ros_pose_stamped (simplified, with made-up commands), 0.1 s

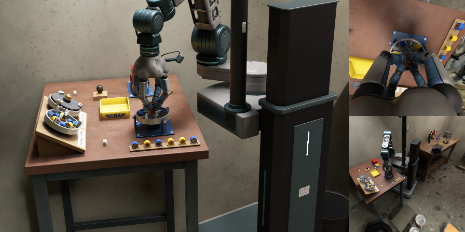R 31 427 89, 0 0 -100, -56 83 0, 14, tips 0 -15 157, 17 0 157, 0 18 157, -16 0 157. Base. Camera -1363 1110 714, 81 -44 -40, -49 -87 -3
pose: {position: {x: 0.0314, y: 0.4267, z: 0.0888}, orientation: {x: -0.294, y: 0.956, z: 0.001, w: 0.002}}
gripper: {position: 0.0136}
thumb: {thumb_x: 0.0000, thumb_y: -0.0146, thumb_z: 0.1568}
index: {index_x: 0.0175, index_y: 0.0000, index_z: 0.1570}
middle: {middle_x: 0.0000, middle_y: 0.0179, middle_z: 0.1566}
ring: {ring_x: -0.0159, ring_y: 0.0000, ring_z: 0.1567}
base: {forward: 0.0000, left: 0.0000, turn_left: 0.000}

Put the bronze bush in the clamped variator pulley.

pose: {position: {x: 0.0314, y: 0.4269, z: 0.0876}, orientation: {x: -0.223, y: 0.975, z: 0.001, w: 0.002}}
gripper: {position: 0.0000}
thumb: {thumb_x: 0.0000, thumb_y: -0.0076, thumb_z: 0.1534}
index: {index_x: 0.0084, index_y: 0.0010, index_z: 0.1529}
middle: {middle_x: -0.0020, middle_y: 0.0070, middle_z: 0.1511}
ring: {ring_x: -0.0091, ring_y: 0.0010, ring_z: 0.1537}
